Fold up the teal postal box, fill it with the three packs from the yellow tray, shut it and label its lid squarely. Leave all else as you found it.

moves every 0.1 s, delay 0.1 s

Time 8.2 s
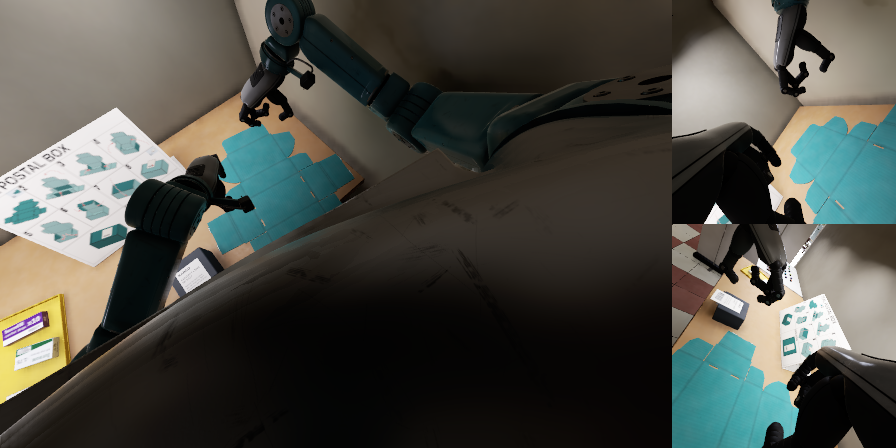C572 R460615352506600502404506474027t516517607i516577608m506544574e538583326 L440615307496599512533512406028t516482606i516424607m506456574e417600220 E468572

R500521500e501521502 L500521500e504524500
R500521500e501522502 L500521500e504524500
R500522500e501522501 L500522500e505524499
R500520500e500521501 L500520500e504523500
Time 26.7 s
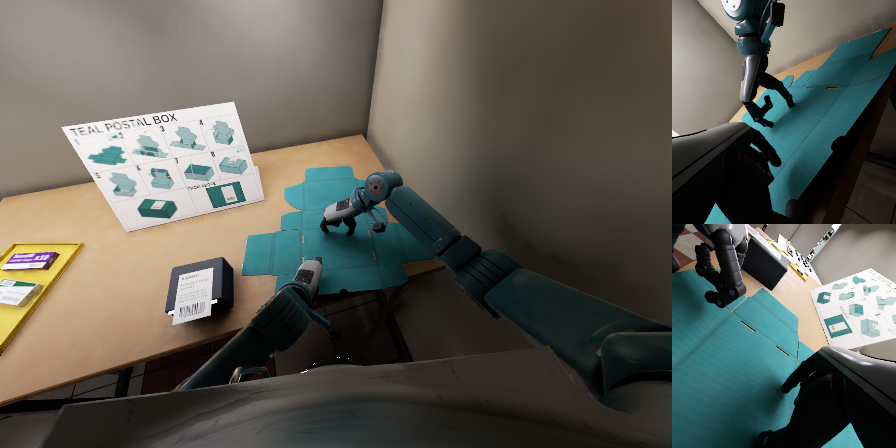C554 R502641345501600502401500514034t514514624i515581625m506543574e569595288 L487638302502599511487512401028t516482607i516424607m506456574e428612230 E494554

Ri502504501 L500488512
L500489512
Rt508501500 L500494510
Ri502503501 Lt500498498
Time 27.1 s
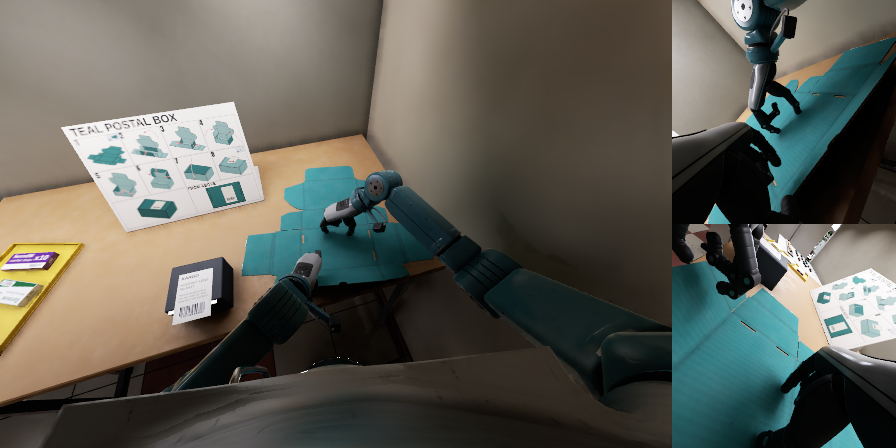C554 R502641345500600502401500514034t514513624i515581625m506543574e569595288 L487633304502599512487512402024t515478604i516424607m506456574e429612232 E494554

Lt500500499
hold
L499500507t500501500
L499496513t500501500
Rt508501501 L498491519501501500500t500502500
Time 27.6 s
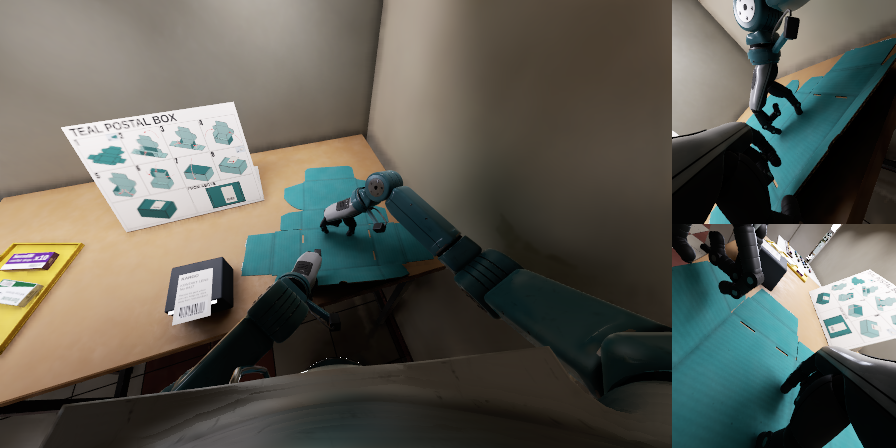C554 R502641345500600502401499514034t514513624i515581625m506543574e569595288 L487632305502599512487512402026t516481606i516424607m506456574e429612233 E494554

L497489523503501500500
L497490526505500500500t500500499
Rt509501501 L497493527506500500500
L496497528506500499500
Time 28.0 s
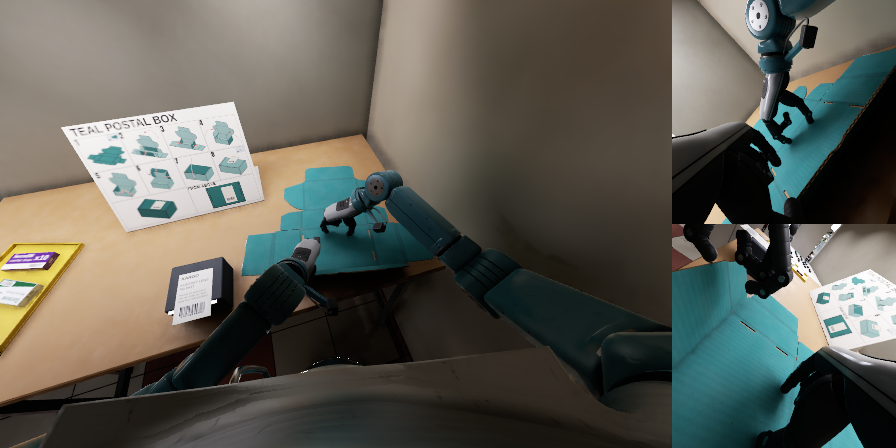C554 R502641345500600502401500514034t514513624i515581625m506543574e569595288 L486627313502599517487517402027t516482606i516424607m506456574e430612239 E494554

Ri501503500 L496501528506500499500
L496506528506500499500t500502500
Rt509501500 L497512526507500499500
Ri501502501 L497517523507500500500e493498503
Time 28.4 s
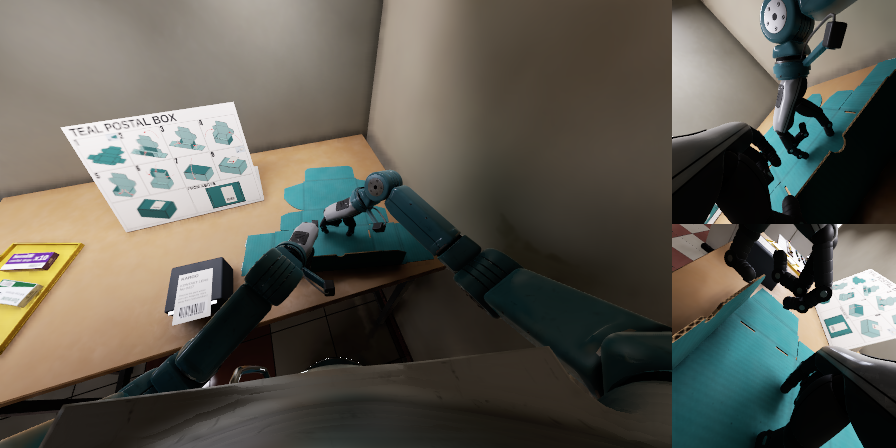C554 R501641345501600502401500514034t515513625i515581625m506543574e569595288 L485626325504596527487527405024t515479605i516424607m506456574e429611243 E494554

L497521520506500500500t501505501
L497518520506500499500t501504501
Rt509502500 L498515517504500499500
L498513513
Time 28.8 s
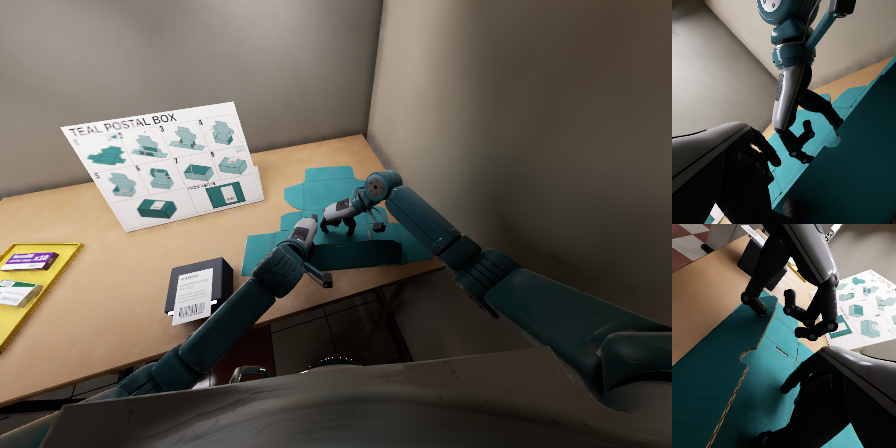C554 R501641345500600502401500514034t515513624i515580626m506543574e569595288 L484632332504594533487533407028t516483606i516424607m506456574e427610243 E494554

L498510509
L499507505
R503522494 L499501497499500500500
L501495487497500500500
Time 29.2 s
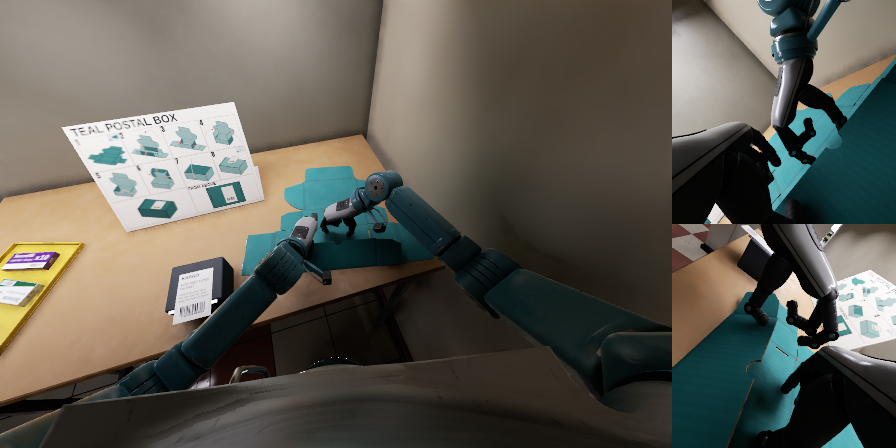C554 R501641345500600502401499514034t516513624i515580626m506543574e569595288 L484633333504594533487534407029t516484607i516424607m506456574e427610244 E494554

L502493477494500501500t500500499
Ri501502500 L504493471493500501500
Rt507502501 L504498471492500501500
L503502476493500501500t500500499
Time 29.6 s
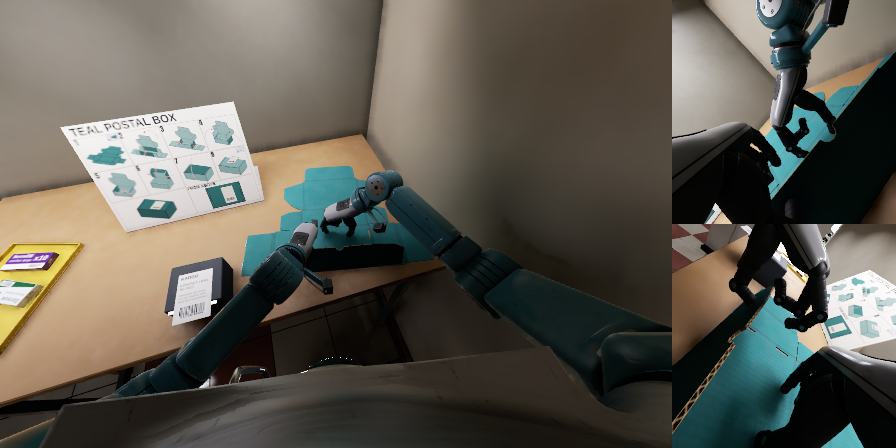C554 R502641345500600502401499514034t516513624i515581625m506543574e569595288 L485630322503597525487526404029t516483607i516424607m506456574e428611239 E494554

L502502486495500501500
hold
Rt506502500 Lt499500500
hold
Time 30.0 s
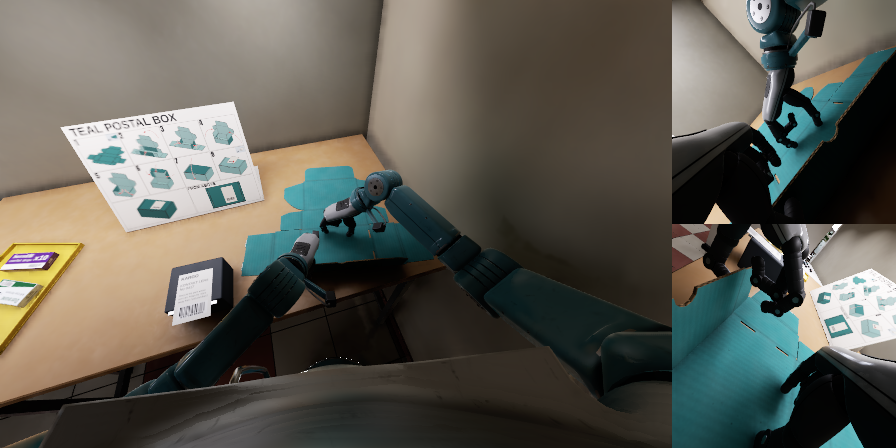C554 R501641345500600502401500514034t516513624i515581625m506543574e569595288 L486630316502598520487520403028t516483606i516424607m506456574e429612237 E494554

hold
hold
Ri501501501 L500501502t501500500
Rt505502501 L500502503
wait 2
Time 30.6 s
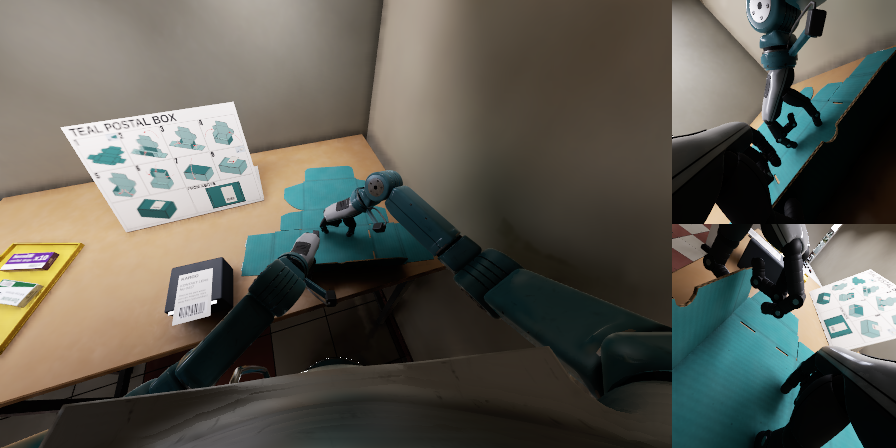C554 R501641345500600502401500514034t516513625i515580625m506543574e569595288 L486631317502598520487520403028t517483606i516424607m506456574e429612238 E494554

L500499502
L500489502t498506506i499494506
Rt505502500 L498477500500501500500t498513514i499488515e499498510
R503521494 L490473495498505498500t497517517i499484517
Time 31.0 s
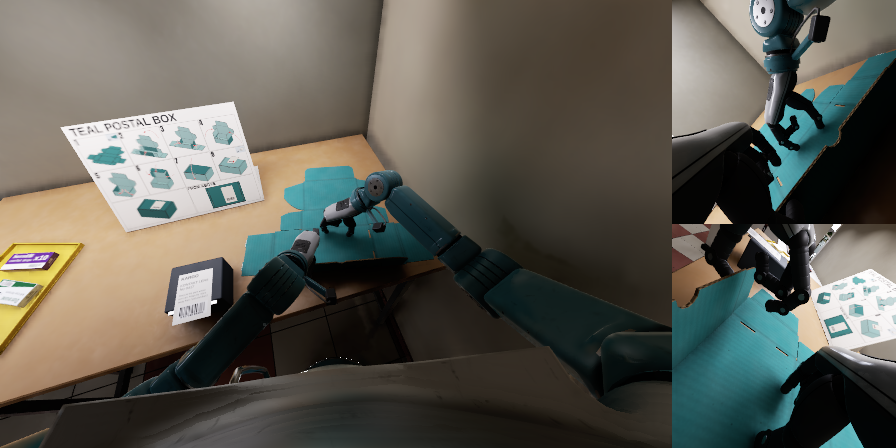C554 R501641344500600502401500514034t516513625i515581625m506543574e569595288 L485624316503598520486520403042t515491616i515414619m506456574e429611240 E494554

Rt504502500 L481475490495510496500t498517512i500487511
L474481485493514495500t501509505
Rt504503500 L471487483493517495500t501504500i500496500
L471494482492517495500i500497500
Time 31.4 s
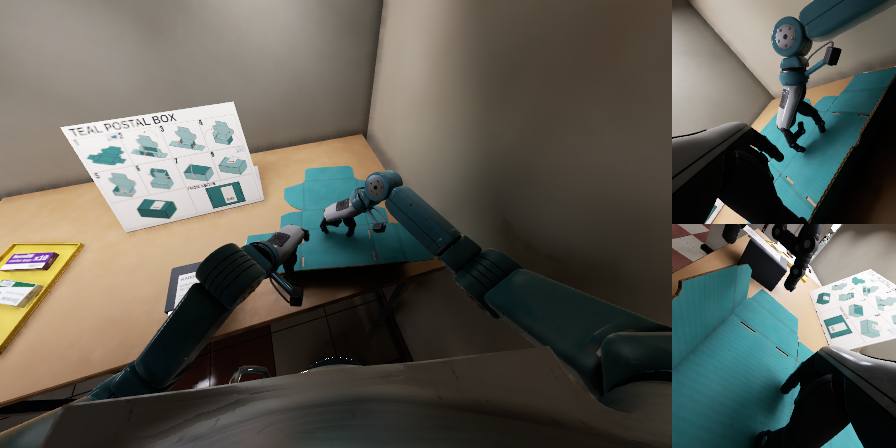C554 R501641344500600502401500514034t516513624i515580625m506543574e569595288 L476617310512599511469514406059t515504625i515404626m506456574e415608240 E494554

L471499482492517494500
L471505482492517494500t500501500
L470510482492517494500
Rt504503500 L470515483492517494500
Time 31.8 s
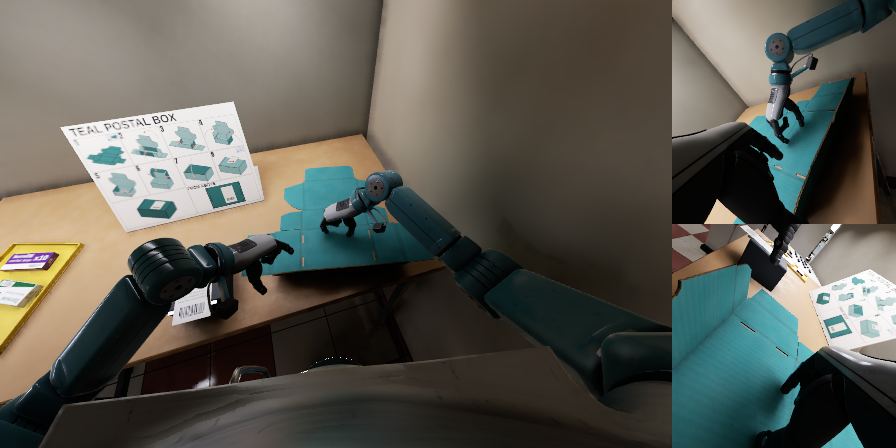C554 R501641344500600502401499514034t516513624i515580625m506543574e569595287 L463619300521598494445507417061t515505624i515401625m506456574e395598233 E494554

Ri502501500 L472520484492515494500
L479527488494510495500
L486532492496504497500
L494533498498497498500
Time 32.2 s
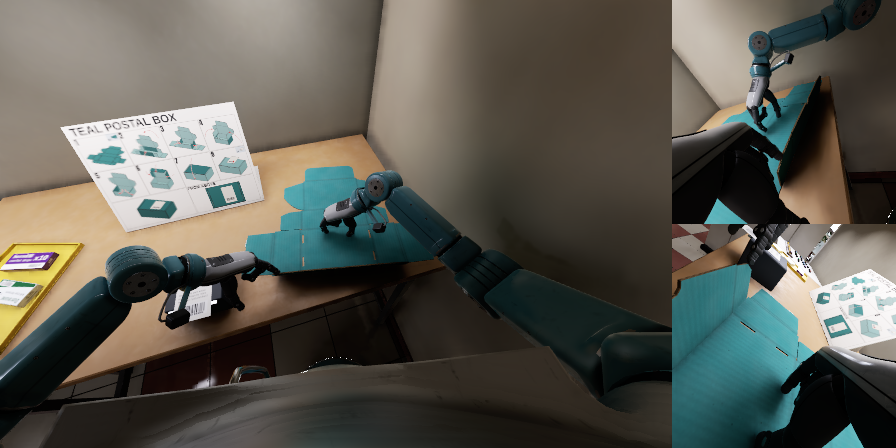C554 R502641345500600502401500514034t515513624i515581625m506543574e569595288 L456627295527595486435507424060t515505624i517403626m506456574e386590226 E494554

Rt503504501 L498537505498491501500
R503521494 L505525514498486501500
Ri502501501 L506510518499482501500i499500500
L507502522500480500500
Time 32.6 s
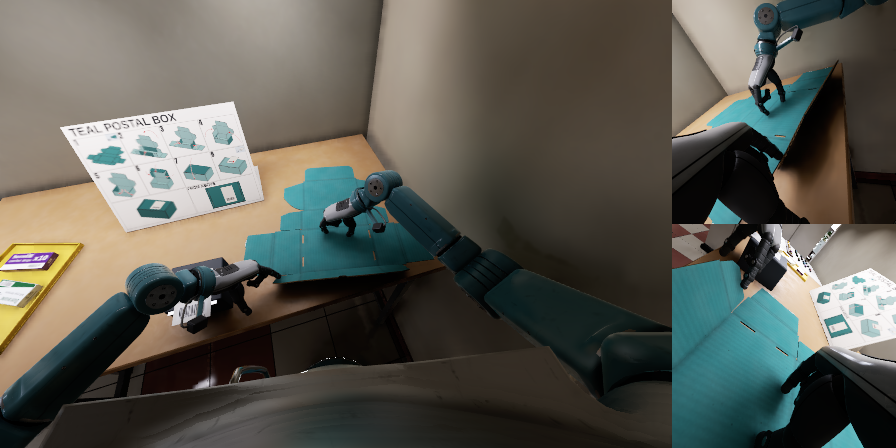C554 R502641344501600502401500514034t515513624i515581625m506543574e569595288 L457637300530595490454505411062t515505624i515401625m506456574e392596222 E494554

L509499524500481500500i500501500
Ri502500501 L514496523500482501500
L518493520500483502500
L521491515501484504500
